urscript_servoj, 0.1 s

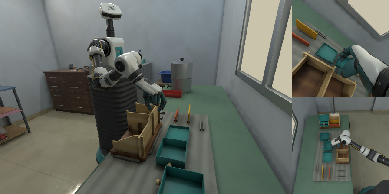R joints 45 33 77 42 -85 -15, 605 -431 169, 1 5 -100, 98 20 2, 28, tips 15 25 124, 24 68 125, 6 68 125, -10 39 64, -22 39 56. Torso joints 308. Base. Camera 863 -936 411, -48 82 -32, 87 49 -5
servoj([0.7816, 0.5708, 1.3520, 0.7330, -1.4752, -0.2697])
rq_move(181)
set_thumb([0.015, 0.025, 0.124])
set_index([0.024, 0.068, 0.125])
set_middle([0.006, 0.068, 0.125])
set_ring([-0.010, 0.039, 0.064])
set_little([-0.022, 0.039, 0.056])
set_torso([0.308])
set_base([0.000, 0.000, 0.0000])

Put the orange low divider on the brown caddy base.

servoj([0.7907, 0.4585, 1.3949, 0.6431, -1.4997, -0.1969])
rq_move(180)
set_index([0.023, 0.069, 0.125])
set_little([-0.022, 0.040, 0.058])
set_base([0.000, 0.000, 0.0001])
